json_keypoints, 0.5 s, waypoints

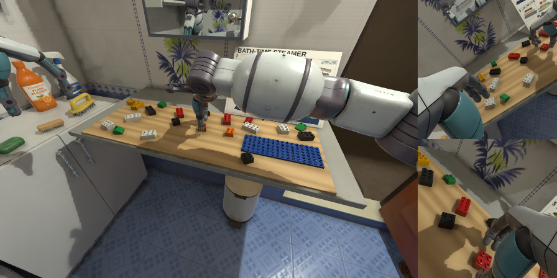R 800 153 46, 4 0 -100, 98 18 4, 48, tips 21 24 153, 33 93 154, 9 93 154. L 571 520 212, -1 0 -100, -99 14 1, 101, tips 22 4 153, 34 -116 155, 9 -119 154. Base. Head 11 38. Camera 264 18 388, 77 15 -61, 20 -98 0
{"right": {"points": [795.4, 152.6, 166.0, 766.4, 147.0, 44.8, 833.4, 159.5, 47.4], "thumb": [21.4, 24.1, 153.0], "index": [33.4, 92.6, 154.2], "middle": [8.7, 92.8, 154.0]}, "left": {"points": [571.6, 519.5, 331.8, 510.5, 527.9, 212.4, 630.5, 511.3, 211.3], "thumb": [21.6, 4.0, 153.4], "index": [33.8, -115.8, 154.5], "middle": [8.9, -119.5, 154.4]}, "base": [0.0, 0.0, 0.000], "head": [0.198, 0.660]}

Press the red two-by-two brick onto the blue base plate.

{"right": {"points": [795.7, 152.0, 155.2, 773.7, 147.8, 34.1, 827.5, 157.8, 36.4], "thumb": [21.6, 30.6, 153.1], "index": [33.3, 84.7, 154.2], "middle": [8.6, 84.9, 154.0]}, "left": {"points": [659.4, 456.5, 295.3, 622.1, 472.4, 174.8, 699.2, 437.7, 175.9], "thumb": [21.6, -16.1, 153.4], "index": [33.8, -100.9, 154.6], "middle": [8.8, -98.5, 154.4]}}
